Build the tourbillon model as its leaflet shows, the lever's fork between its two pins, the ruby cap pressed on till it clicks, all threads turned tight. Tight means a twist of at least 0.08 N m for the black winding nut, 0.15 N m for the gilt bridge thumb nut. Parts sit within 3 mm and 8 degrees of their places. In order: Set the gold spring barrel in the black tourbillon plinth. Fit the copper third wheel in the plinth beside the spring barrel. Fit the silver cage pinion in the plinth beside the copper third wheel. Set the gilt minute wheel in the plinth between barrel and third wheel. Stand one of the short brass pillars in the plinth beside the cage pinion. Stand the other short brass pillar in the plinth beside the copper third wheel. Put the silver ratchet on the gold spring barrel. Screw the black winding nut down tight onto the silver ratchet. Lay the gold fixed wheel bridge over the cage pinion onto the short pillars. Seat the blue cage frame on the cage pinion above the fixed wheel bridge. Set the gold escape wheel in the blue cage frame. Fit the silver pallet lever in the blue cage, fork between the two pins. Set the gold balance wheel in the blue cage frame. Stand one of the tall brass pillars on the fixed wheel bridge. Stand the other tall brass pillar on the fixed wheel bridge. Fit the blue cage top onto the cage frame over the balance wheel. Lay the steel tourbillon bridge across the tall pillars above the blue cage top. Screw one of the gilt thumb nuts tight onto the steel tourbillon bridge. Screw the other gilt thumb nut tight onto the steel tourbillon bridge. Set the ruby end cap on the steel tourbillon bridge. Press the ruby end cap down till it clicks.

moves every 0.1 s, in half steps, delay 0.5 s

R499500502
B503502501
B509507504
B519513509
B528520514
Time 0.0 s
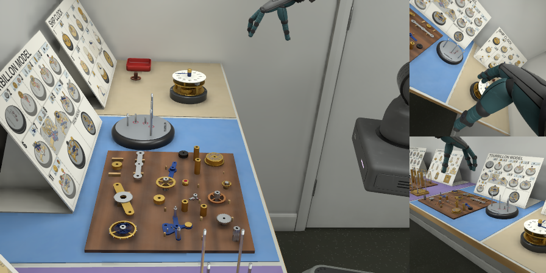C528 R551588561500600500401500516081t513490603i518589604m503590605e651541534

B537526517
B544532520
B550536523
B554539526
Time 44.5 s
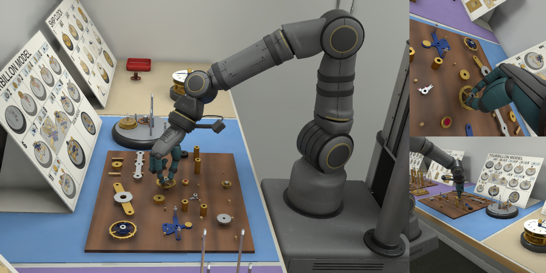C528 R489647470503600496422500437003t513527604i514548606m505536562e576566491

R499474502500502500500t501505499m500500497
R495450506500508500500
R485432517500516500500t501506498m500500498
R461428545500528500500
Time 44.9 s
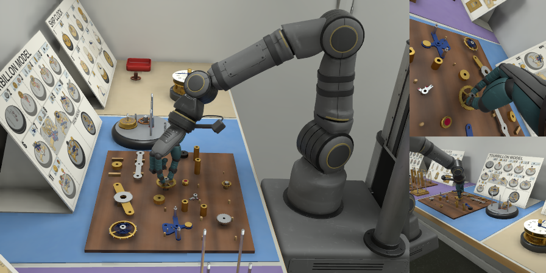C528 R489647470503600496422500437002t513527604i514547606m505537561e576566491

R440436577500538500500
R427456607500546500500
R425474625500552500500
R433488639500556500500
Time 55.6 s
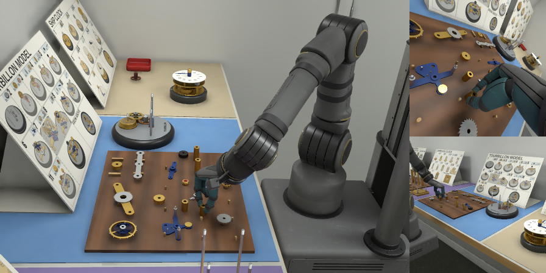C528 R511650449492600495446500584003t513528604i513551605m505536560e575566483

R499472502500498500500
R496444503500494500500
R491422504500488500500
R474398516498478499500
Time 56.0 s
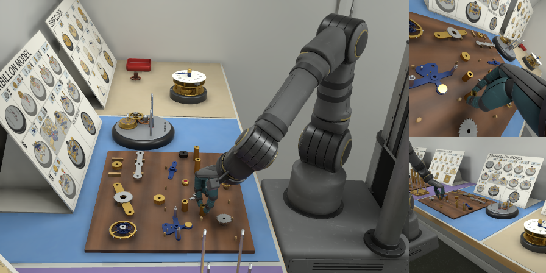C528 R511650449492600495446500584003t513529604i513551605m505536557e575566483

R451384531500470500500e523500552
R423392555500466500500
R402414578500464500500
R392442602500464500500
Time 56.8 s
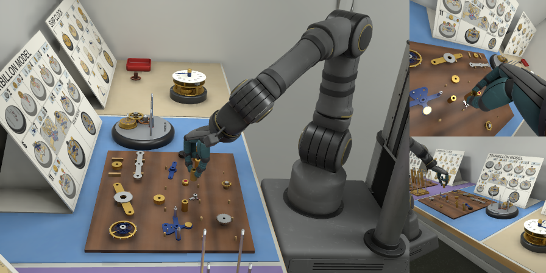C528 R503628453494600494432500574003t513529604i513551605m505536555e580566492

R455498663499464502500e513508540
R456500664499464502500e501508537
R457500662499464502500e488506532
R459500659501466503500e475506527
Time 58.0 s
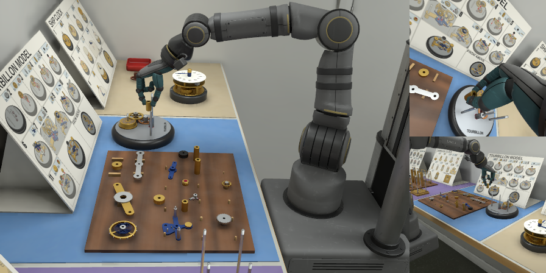C528 R474622520498600491403500524003t513529604i513551605m505536555e579569510

hold
hold
hold
R501502498499500502500
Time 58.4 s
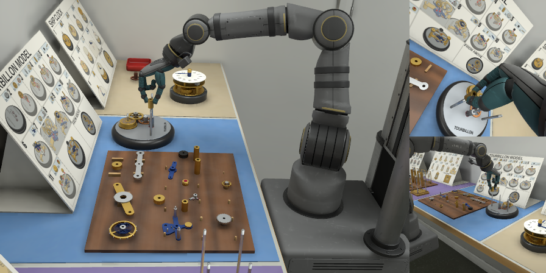C528 R475625525498600492402500519003t513529604i513551605m505536555e579571514

R503504499
R503506499
R502508501499500502500
R499508502
R497508501
R498510499
R498508499t499507498m500501499
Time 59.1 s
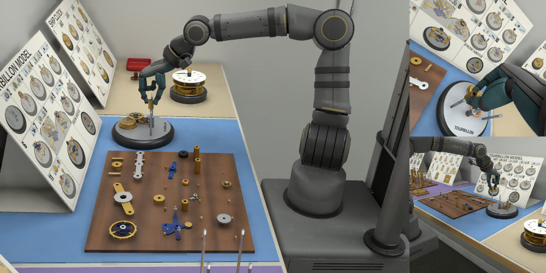C528 R475625525498600492402499519003t513529604i513551605m505536555e579571514

hold
hold
hold
R500510500
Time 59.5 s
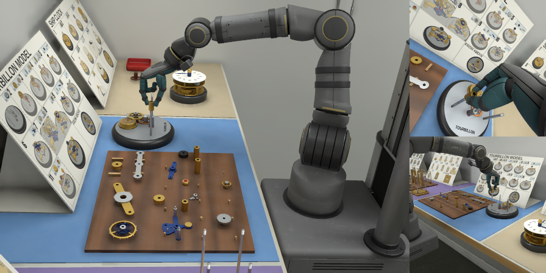C528 R475627525497600491402499519003t513529604i513551605m505536555e580571515

R500522500
R500538500
R500548500
R499554502
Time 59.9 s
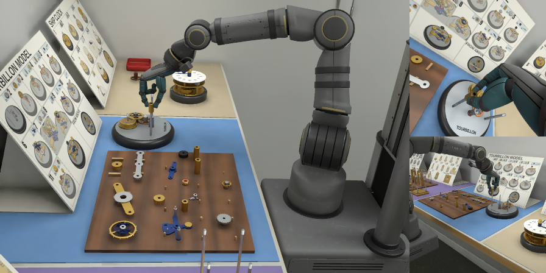C528 R475628525497600491402499519003t512529604i513551605m506537554e580571515

R500556500
R500558500
R500556500t502507498
R500546500
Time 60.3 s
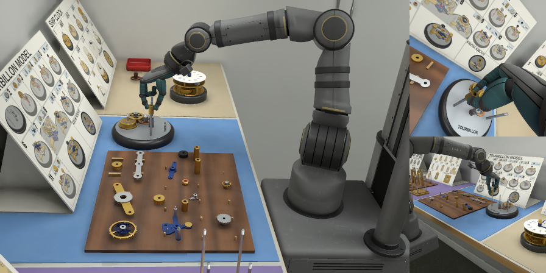C528 R475631525497600491402499519003t512529604i513551605m506537554e579571515

R499532502
R499518502
hold
R500504500
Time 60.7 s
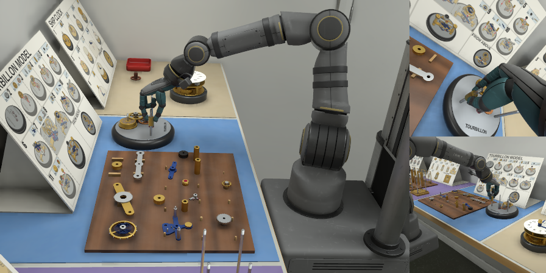C528 R475640525497600491402499519003t512529604i513551605m506537554e577572516

hold
hold
hold
R500498500t500503499i500496499
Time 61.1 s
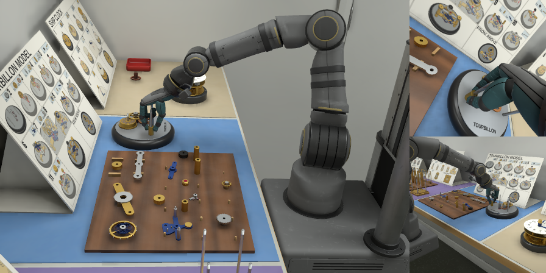C528 R475645525497600491402499519003t513529604i513551605m506537554e576572517

Rt500499500i500499500
Ri500501500
R499496502t500498500i500502500
R499488502t500498500i500502500
R498476499t500497500i500503500
R498452499t500495500i500503500m500500502
R499432493m500500504
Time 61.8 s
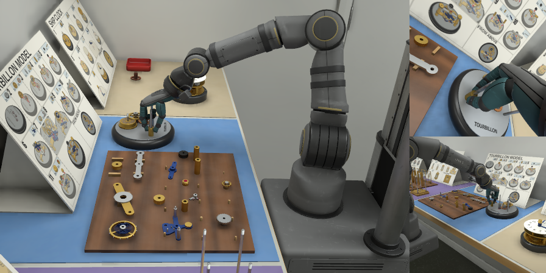C528 R475645525497600491402499519005t513528604i513552606m506537554e576572517

R498428465500510500500
R497436427500518500500e510472424
R507460385501526498500m500498504e516474416
R521482358499530497500m500499504e527482430
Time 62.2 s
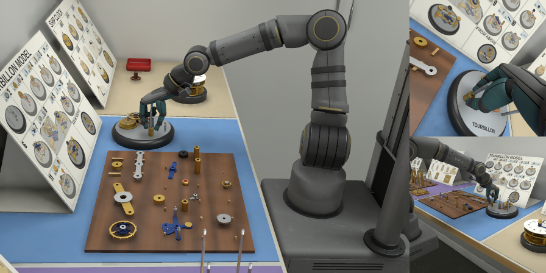C528 R475642525497600491402499519009t512525604i513555606m506537554e577572516

R535498345499532497500m500499503e531490453
R541502341501532498500m500500502
R543500338500532500500m500501501
R543498338500532500500
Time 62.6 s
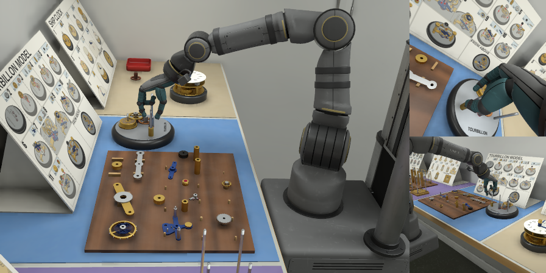C528 R475632516496600492403498526012t512522604i513557606m506537558e579568507

R543498338500532500500
R544500339498532499500
R560506348498532499500
R575516363498532499500
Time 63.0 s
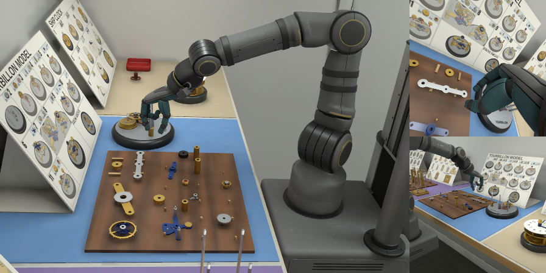C528 R481631492496600493409499542012t512522604i513557606m506536562e583567500

R577534393498530499500
R564550423498526499500
R543554455498520499500
R523550478
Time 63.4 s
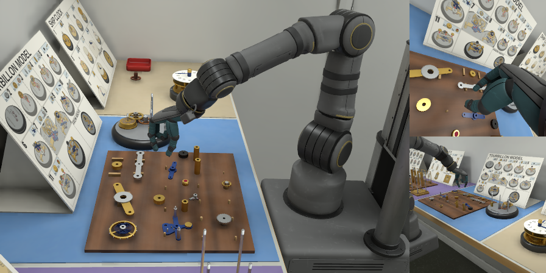C528 R487631470495600493417499555012t512522604i513557606m506537562e582566496

R509532491
R503518499501504498500
hold
R499502502
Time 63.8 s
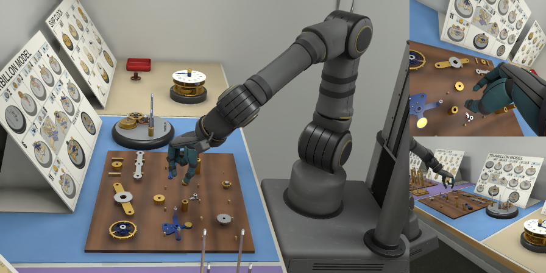C528 R499638453494600494427500568012t512522604i513557606m506537562e579566489

hold
hold
hold
hold
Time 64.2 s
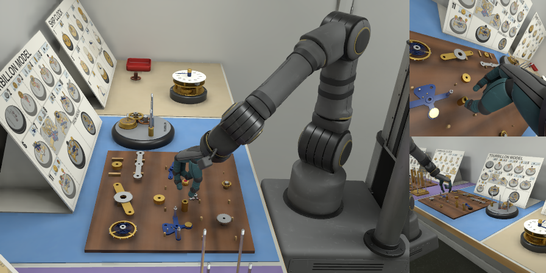C528 R501642452494600494429500571012t512522604i513557606m506537562e578566488

R499510502t500499500i500502500
R499524502
R499536502
R497542501
R497536501
R499526502
R499514502
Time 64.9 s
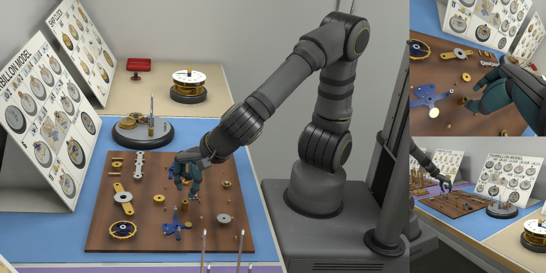C528 R501643452494600494429500571014t512521604i513558606m506537562e577566487

hold
hold
hold
hold
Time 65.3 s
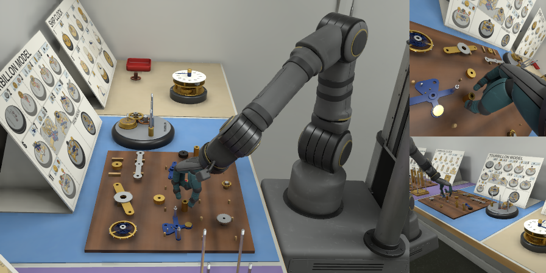C528 R500649452494600494430500571014t512521604i513558606m506537562e575566485

Rt500505500i500494500
hold
Rt500505500i500494500
Rt500504500i500493500
Rt500504500i500493500
Rt500504500i501493500
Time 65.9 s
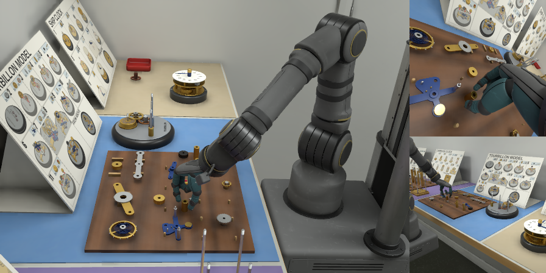C528 R500650452494600494429500571014t512521604i513558606m506537562e575566484

Rt501503499i501495498
Rt501507497i502492496m500500498
Rm500500497
Rt501510497i501491497
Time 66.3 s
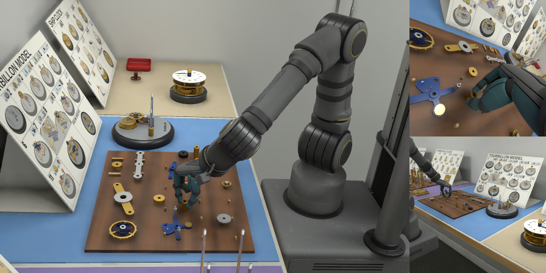C528 R500650452494600494429500571006t512526604i513552606m506537562e575566485

Rt501509498i501491498m500500497
hold
hold
Rm500500497
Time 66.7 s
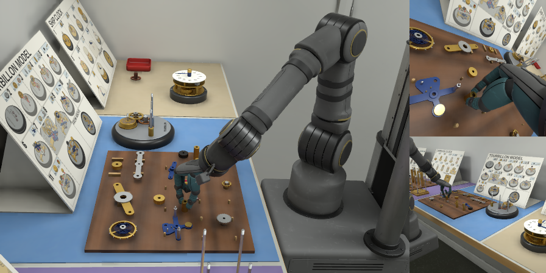C528 R500650452494600494429500571004t513526604i514549606m506537561e575566485

hold
R499492502
R499480502
R496458503500498500500
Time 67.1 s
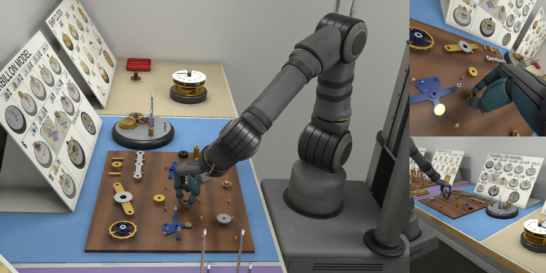C528 R500650452494600494429500571003t513527604i513549606m506537558e575566485

R495432504500494500500
R486406515500488500500
R467384533500482500500
R447384560498478499500
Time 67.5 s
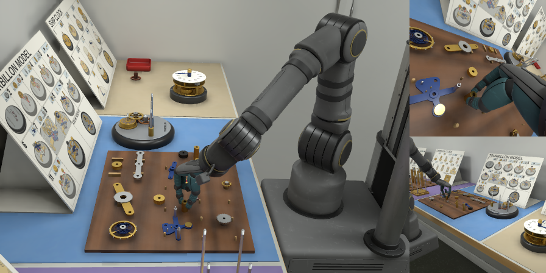C528 R501649452494600494429500571003t513527604i514549606m506537555e575566485

R425402590500476500500e516502540
R416430616500476500500
R415458636500476500500
R425478650499478502500
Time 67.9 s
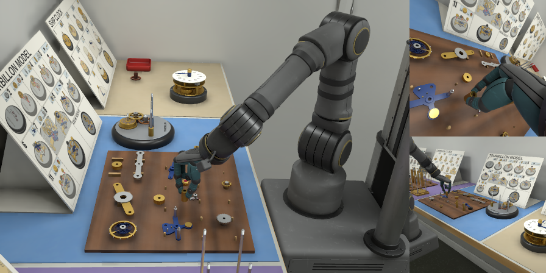C528 R499639453494600494427500568003t513527604i514549606m506537555e579566490

R444490662501478503500
R461496669501476503500
R470498673501476503500
R474500673502476501500e495502522
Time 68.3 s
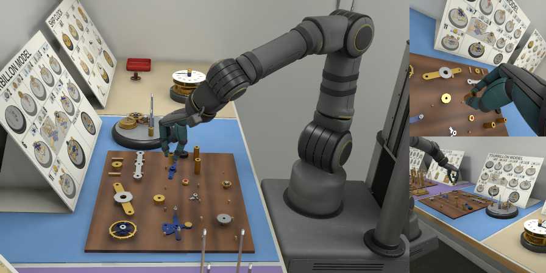C528 R490625463495600493420501560003t513527604i514549606m506537555e581566494

R474500673500476500500e478502513
R476502656502478501500e462500499
R480500627502482501500e456498480
R486494598503486504500e465500489
